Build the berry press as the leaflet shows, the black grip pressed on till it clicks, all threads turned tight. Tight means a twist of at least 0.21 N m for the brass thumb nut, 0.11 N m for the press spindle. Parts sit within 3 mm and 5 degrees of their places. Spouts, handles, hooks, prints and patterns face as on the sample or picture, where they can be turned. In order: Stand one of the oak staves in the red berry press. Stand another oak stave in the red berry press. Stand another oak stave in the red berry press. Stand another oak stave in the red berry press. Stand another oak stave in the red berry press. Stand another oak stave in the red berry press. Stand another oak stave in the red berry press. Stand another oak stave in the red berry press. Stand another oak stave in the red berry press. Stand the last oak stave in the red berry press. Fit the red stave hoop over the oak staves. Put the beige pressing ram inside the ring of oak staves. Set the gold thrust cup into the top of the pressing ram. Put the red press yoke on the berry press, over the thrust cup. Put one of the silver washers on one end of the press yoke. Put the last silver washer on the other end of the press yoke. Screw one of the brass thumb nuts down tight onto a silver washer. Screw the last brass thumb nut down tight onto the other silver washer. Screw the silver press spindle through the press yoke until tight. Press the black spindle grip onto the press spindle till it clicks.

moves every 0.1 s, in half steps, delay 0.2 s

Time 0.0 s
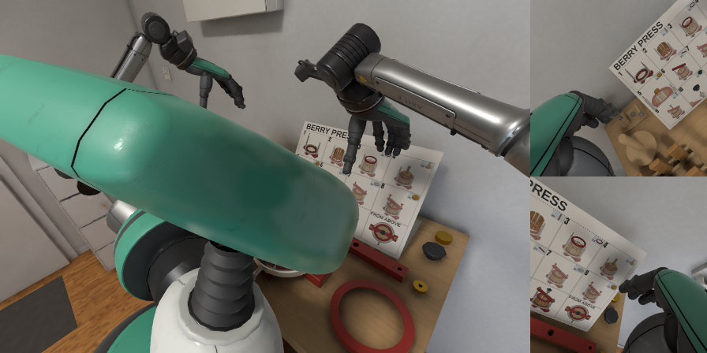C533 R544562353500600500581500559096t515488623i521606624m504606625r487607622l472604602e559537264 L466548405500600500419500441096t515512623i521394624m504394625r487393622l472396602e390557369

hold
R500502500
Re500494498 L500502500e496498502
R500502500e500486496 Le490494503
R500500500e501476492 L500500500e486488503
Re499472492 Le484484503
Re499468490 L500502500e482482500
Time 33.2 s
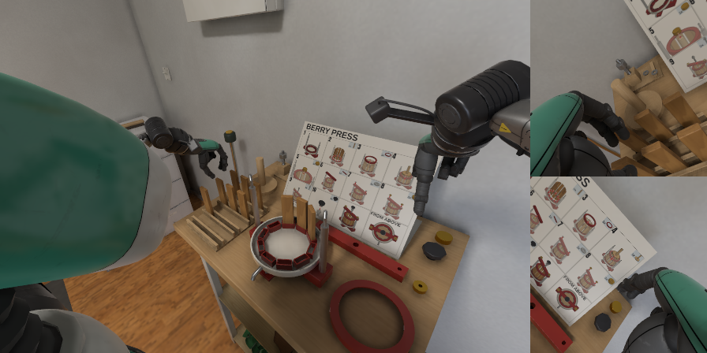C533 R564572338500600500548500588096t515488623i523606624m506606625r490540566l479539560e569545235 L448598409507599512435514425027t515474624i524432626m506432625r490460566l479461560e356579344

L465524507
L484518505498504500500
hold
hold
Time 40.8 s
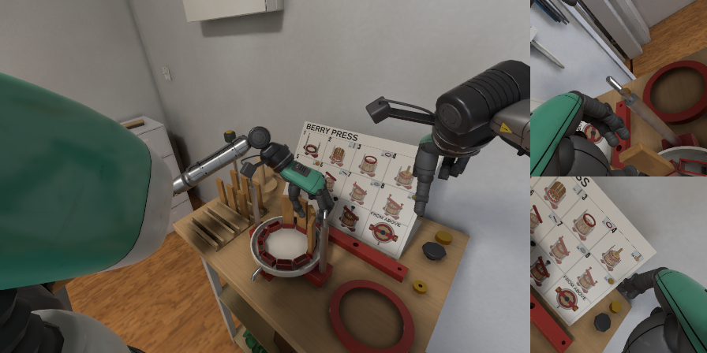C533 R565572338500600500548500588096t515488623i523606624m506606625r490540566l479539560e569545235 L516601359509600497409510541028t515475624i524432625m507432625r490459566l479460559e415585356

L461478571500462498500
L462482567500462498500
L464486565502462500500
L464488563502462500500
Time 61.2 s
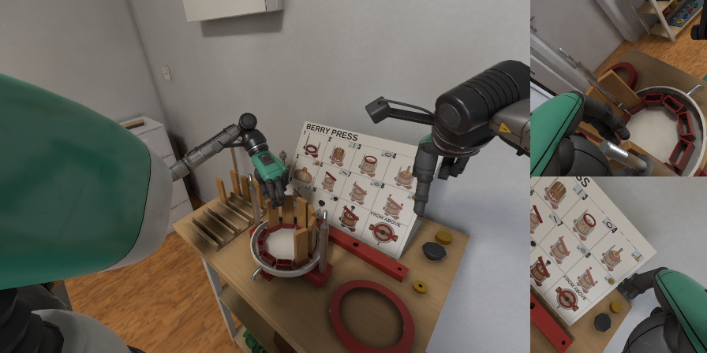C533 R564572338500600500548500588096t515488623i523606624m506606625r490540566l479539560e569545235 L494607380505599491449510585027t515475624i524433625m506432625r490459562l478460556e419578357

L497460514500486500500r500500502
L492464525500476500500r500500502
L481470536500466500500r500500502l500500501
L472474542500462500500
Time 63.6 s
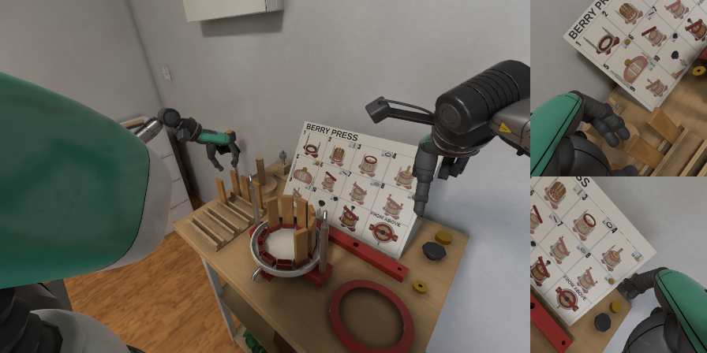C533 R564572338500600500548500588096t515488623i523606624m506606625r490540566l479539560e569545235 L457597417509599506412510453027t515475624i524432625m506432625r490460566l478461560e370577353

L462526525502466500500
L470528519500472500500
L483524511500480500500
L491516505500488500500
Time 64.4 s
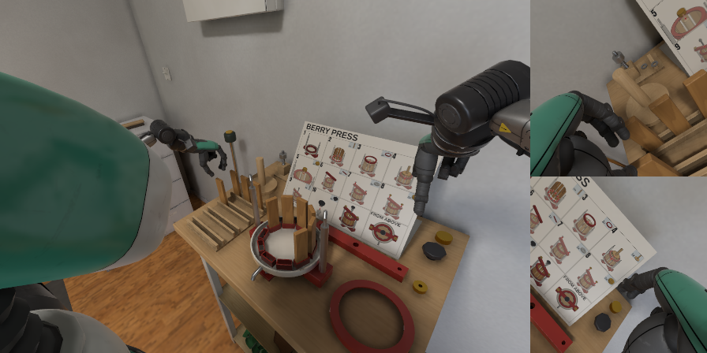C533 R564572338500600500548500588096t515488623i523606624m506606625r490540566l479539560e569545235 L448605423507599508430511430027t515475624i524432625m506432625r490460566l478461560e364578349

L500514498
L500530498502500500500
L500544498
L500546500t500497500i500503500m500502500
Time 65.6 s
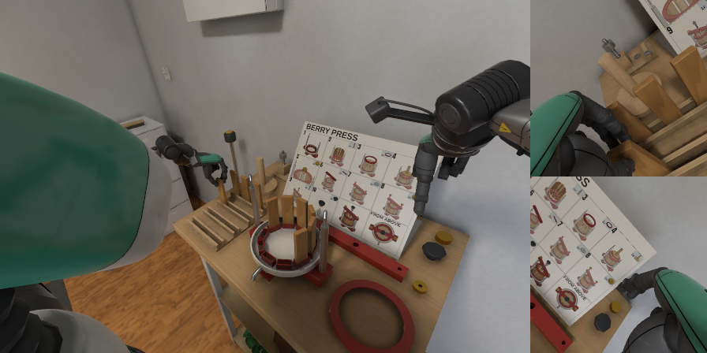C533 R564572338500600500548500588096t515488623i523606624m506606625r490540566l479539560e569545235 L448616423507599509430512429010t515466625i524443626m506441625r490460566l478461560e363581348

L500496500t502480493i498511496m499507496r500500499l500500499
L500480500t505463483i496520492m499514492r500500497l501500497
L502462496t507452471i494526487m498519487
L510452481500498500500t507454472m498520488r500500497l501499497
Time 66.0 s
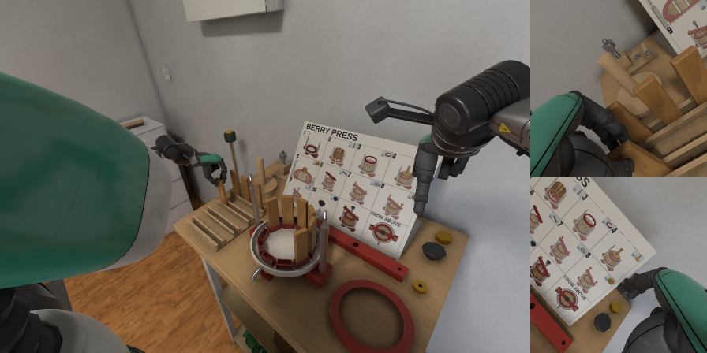C533 R564572338500600500548500588096t515488623i523606624m506606625r490540566l479539560e569545235 L448614423507599509430511429006t515464624i523444626m507443625r490460564l479461558e363581348

L520452462500494500500r500500497l501499497
L532446439500488502500m497521487
L541440421500484500500r500500497l500500498e501482506
L546438412500480500500e511482511
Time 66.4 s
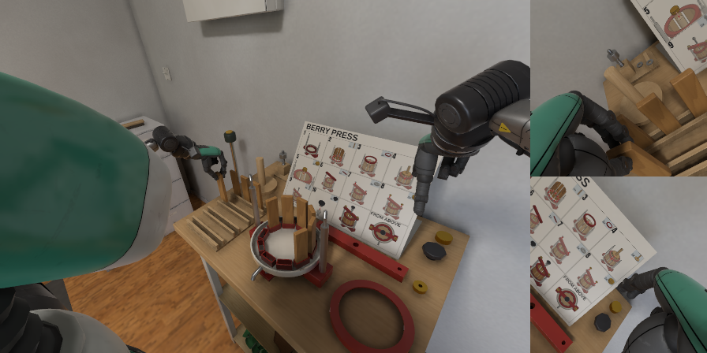C533 R564572338500600500548500588096t515488623i523606624m506606625r490540566l479539560e569545235 L452605416506599509433511426005t513464624i524445626m507442625r490460561l479460555e363579348

L548442410500478500500t509455472r500499497l500500498
L550444408500478500500
L551448404500476500500
L553456400498476502500t510455472r499499499l500499499
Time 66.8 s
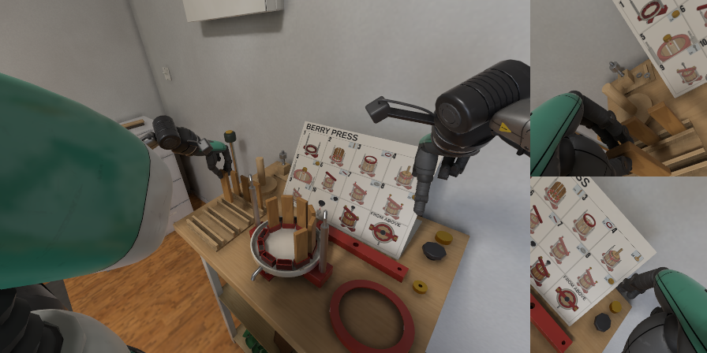C533 R564572338500600500548500588096t515488623i523606624m506606625r490540566l479539560e569545235 L461593398505599511445512418005t513464624i524445626m506442625r490459558l479460553e367576351

L555466399498474502500
L559484399498476502500
L565500399498476500500r500499499l500499499e596484525
L571518404498476500500e599464521
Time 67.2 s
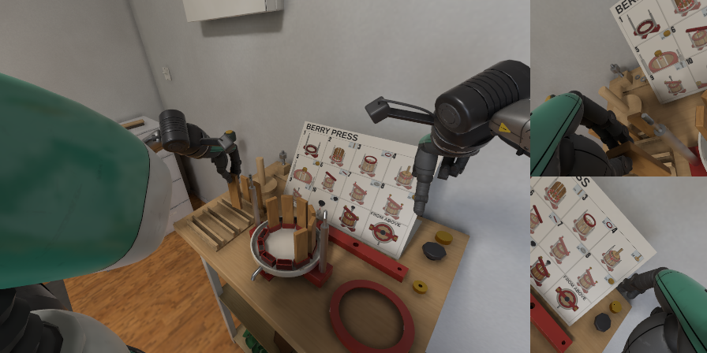C533 R564572338500600500548500588096t515488623i523606624m506606625r490540566l479539560e569545235 L474586375503599512462512408005t514464624i524445626m506442625r490459557l478459552e382576357

L575526408500478500500e601448515
L576536414500480502500e606446508
L578538419498480500500e607446498
L569540428498484500500e595452489
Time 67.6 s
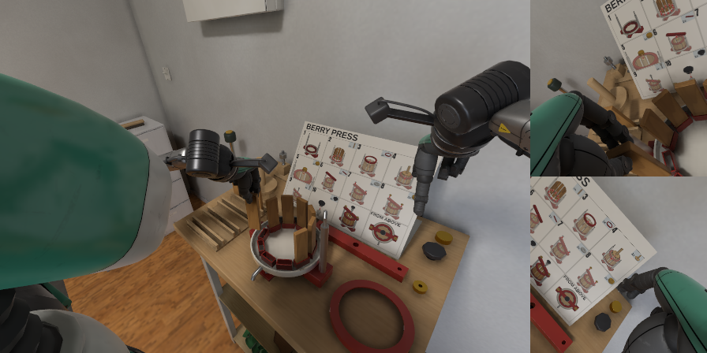C533 R564572338500600500548500588096t515488623i523606624m506606625r490540566l479539560e569545235 L488592357500599513477513404005t514464624i524445626m506442625r490458556l478458551e402567361

L558536441498490500500e580456483
L540530461e551466487
L524524476e529474491
L509512491e510484495
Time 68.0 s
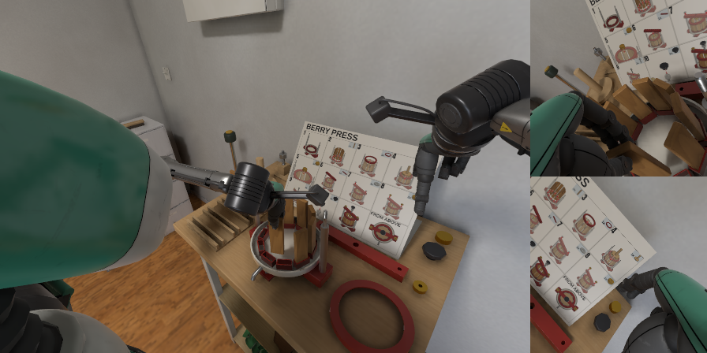C533 R565573338500600500548500588096t515488623i523606624m506606625r490540566l479539560e569545235 L498599347500599512483512402005t514464624i524445626m506442625r490458556l478458551e419558358

L502502496
hold
hold
L500500500500498500500
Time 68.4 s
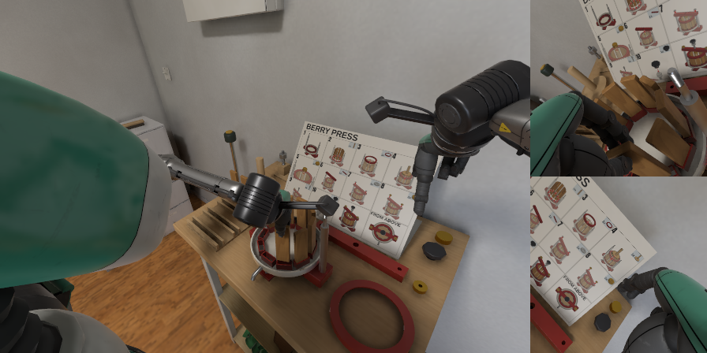C533 R564572338500600500548500588096t515488623i523606624m506606625r490540566l479539560e569545235 L499601346500599512483512402005t514464624i524445626m506442625r490458556l478458551e420556357

L500504502500486498500e510496497
L498508502499476494500e512486495
L498510502499478494500t511455472m498522486r500499500e510482495
L500510500e504482496
L500510500e502486496
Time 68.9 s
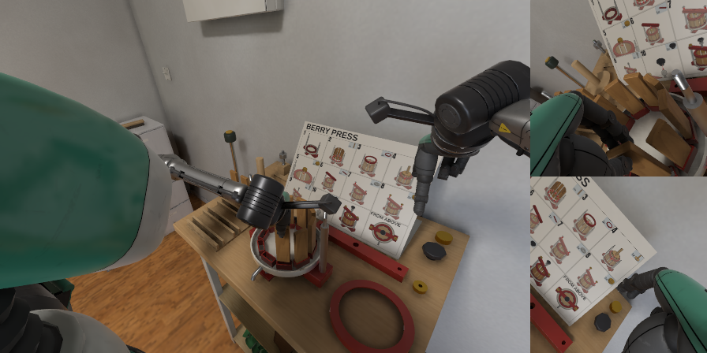C533 R564573338500600500548500588096t515488623i523606624m506606625r490540566l479539560e569545235 L499602346501599511494512401005t514464624i524445626m506443625r490458556l478458551e422554357

L500510500e502486496
L500512498e500486498
L500516498e502490498
L500500502e500504500
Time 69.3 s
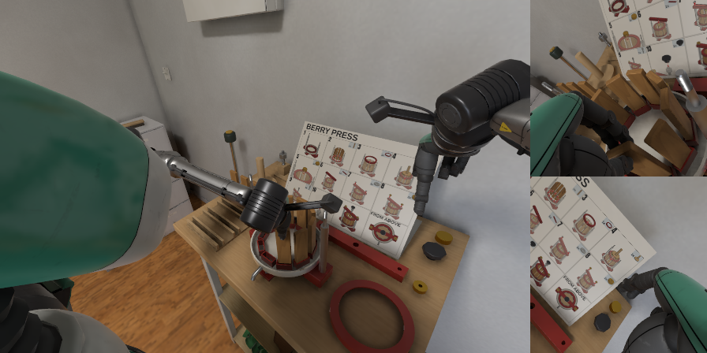C533 R564572337500600500548500588096t515488623i523606624m506606625r490540566l479539560e569545235 L499603346502599512497512401005t514464624i525445626m507443624r490457556l478458551e422551356

hold
L502500502
hold
hold
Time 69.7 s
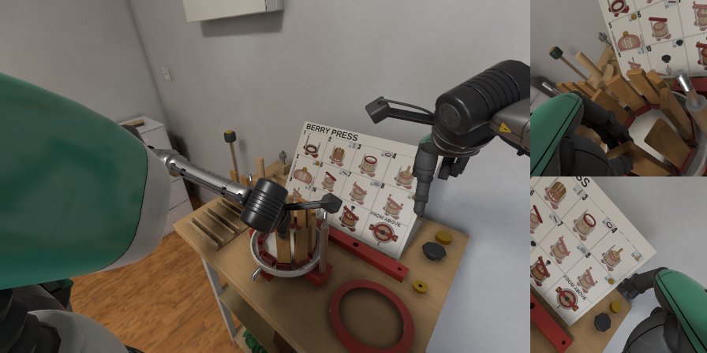C533 R565573338500600500548500588096t515488623i523606624m506606625r490540566l479539560e569545235 L499603347502599511496511401005t515464624i525445626m507443624r490457556l478458551e422551356

hold
R500498500 L498500500
L496496500498504500500e492494501
L496496500496508500500e486482501
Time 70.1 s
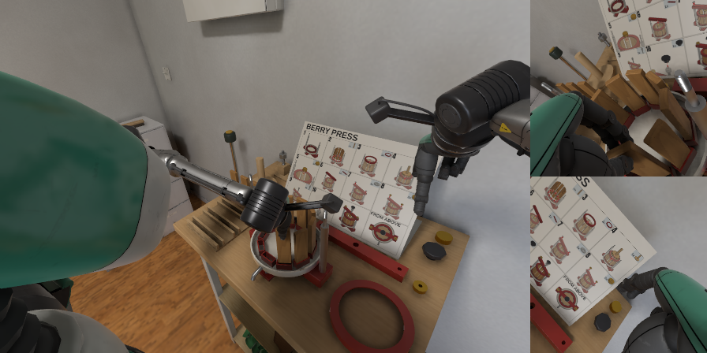C533 R564572338500600500548500588096t515488623i523606624m506606625r490540566l479539560e569545235 L499603346502599511496511401005t515464624i525445626m507443624r490457556l478458551e422551356

L498500500
L500506500e496482498
L500510498e500482496
L500510500e500484496
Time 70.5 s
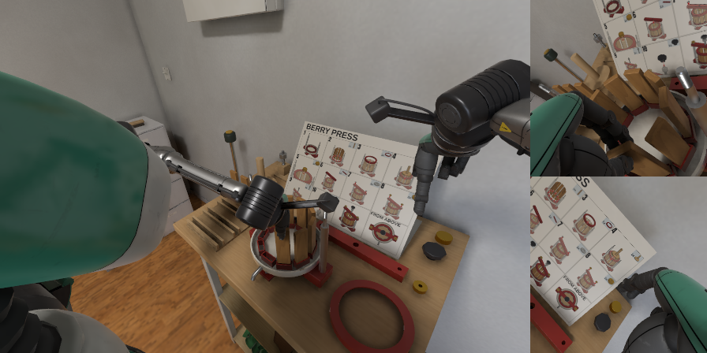C533 R564572338500600500548500588096t515488623i523606624m506606625r490540566l479539560e569545235 L499604347502600509493510401005t515464624i525445626m507443624r490457556l478458551e420548356

L500508498e502488496
L500508500e502488496
L500510500
L500510500t506470487i496516493m498514493
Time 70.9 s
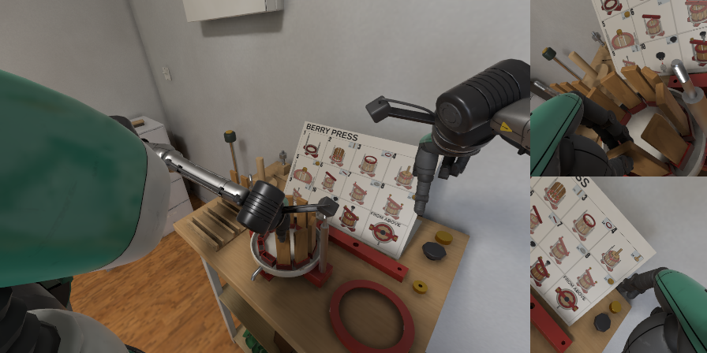C533 R564572338500600500548500588096t515488623i523606624m506606625r490540566l479539560e569545235 L499606347502600510493510401005t515464624i525445626m507443624r490457556l478458551e421545355

L500510498t501495499i499503499m500503499
L500508498t500501500i500499500m501499500
Lt500500499i500498500m501498500
Lt500501499i500498500m500498500
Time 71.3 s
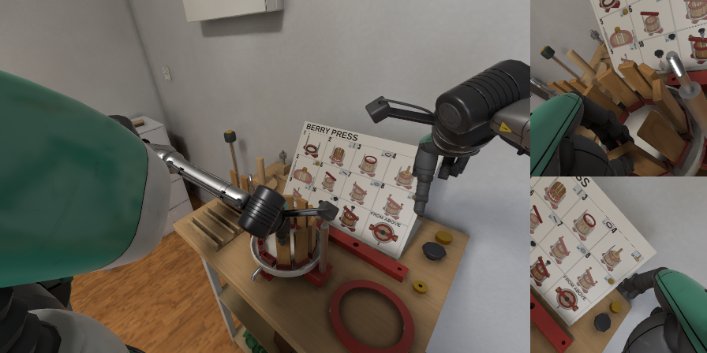C533 R564572338500600500548500588096t515488623i523606624m506606625r490540566l479539560e569545235 L499608346502600509493510401009t514467625i525443626m507442625r490457556l478458551e421546355

Li500498500m500498500
Lt500506500i499492500m500493500r500501502l500501502
Lt500508500i499490499m500490500r500503504l500501503
Lt501506500m500493500r500502506l501503504
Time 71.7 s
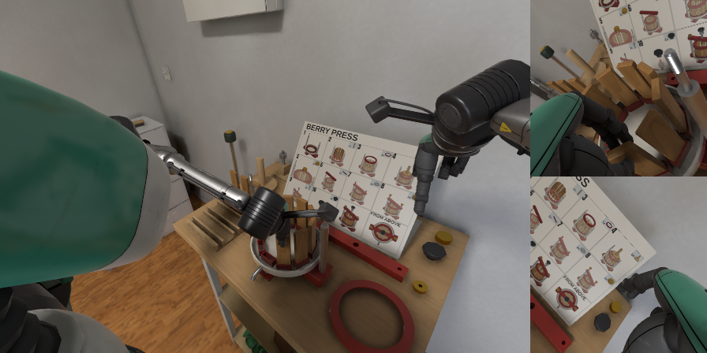C533 R564572338500600500548500588096t515488623i523606624m506606625r490540566l479539560e569545235 L499608346502600509493510401015t514469624i525440626m507438625r490457557l478459551e421546355

Li500496500m500498501r500501503l501501505
Lr500500502
L498486500r500500502l500500503
L498468502
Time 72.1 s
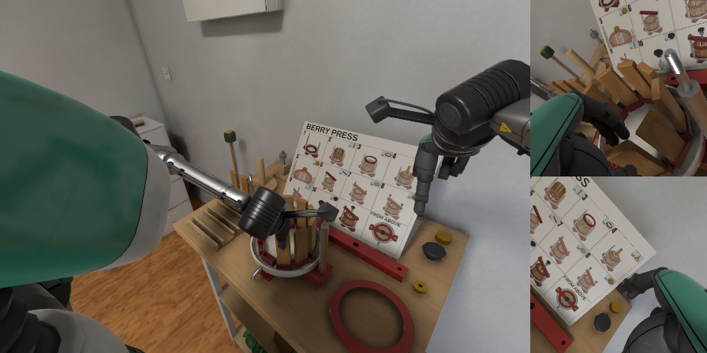C533 R564572338500600500548500588096t515488623i523606624m506606625r490540566l479539560e569545235 L499608346502600510493510401028t515474624i524432625m507432626r490460562l479461557e421546355

L498454520500506500500r500500502l500500502
L496454546502512500500r500500502
L491462578502520500500r500500502
L489472597502526500500r500500502e427494511
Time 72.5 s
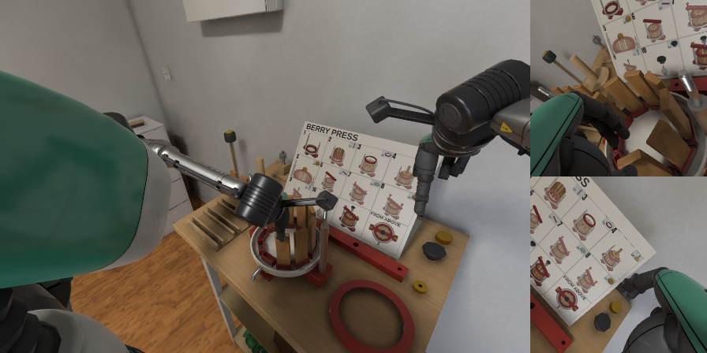C533 R565572338500600500548500588096t515488623i523606624m506606625r490540566l479539560e569545235 L498599352502599510488510401028t515475624i524432626m507432626r490460565l478461559e417543356

L490480612502530500500e425498509
L492484614502532500500
L494490616502532500500
L494494616504534498500
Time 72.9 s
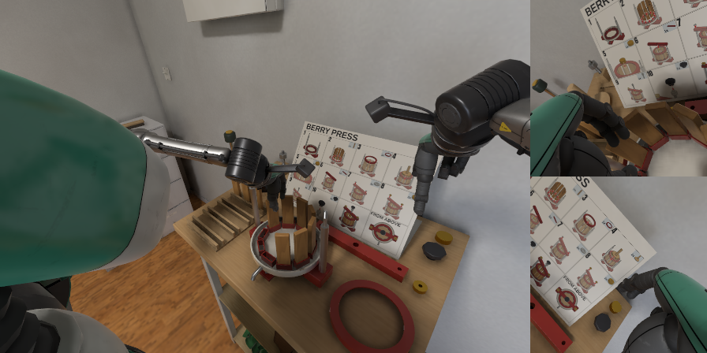C533 R564572338500600500548500588096t515488623i523606624m506606625r490540566l479539560e569545235 L497596372503599510470510405028t515475624i524432626m507432626r490460566l478461560e403543358

L488502615504534498500
L478510610504534498500e456522502
L461516603502532498500e452522500
L441522593502530500500e444526497
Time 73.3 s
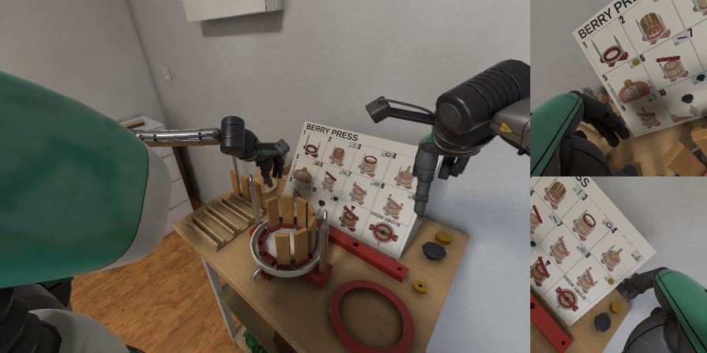C533 R564572338500600500548500588096t515488623i523606624m506606625r490540566l479539560e569545235 L494596397506599511446512417028t515475624i524432626m507432626r490460566l478461560e393548359

L435528578502526500500e446526495
L438532561502522498500
L456532538502516498500
L476528520502510500500
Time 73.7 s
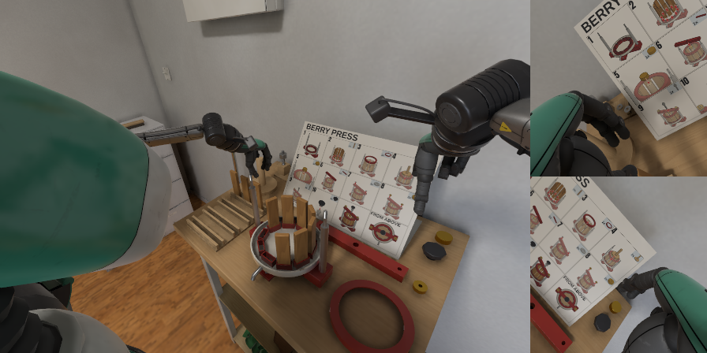C533 R564572338500600500548500588096t515488623i523606624m506606625r490540566l479539560e569545235 L481602412508599510432512428028t515475624i524432626m507432626r490460566l478461560e383553358

L491520507
hold
hold
hold
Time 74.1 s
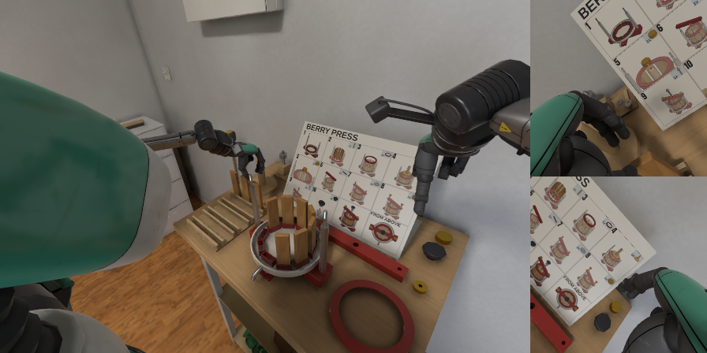C533 R565572338500600500548500588096t515488623i523606624m506606625r490540566l479539560e569545235 L480606414508599510430513430028t515475624i524432626m507432626r490460566l478461560e381556357

L502512498502500500500
L502528496506498501500
L502542496
L500542500t500499501i500503500m500504500
L500536500t500497501i500506500m500506500
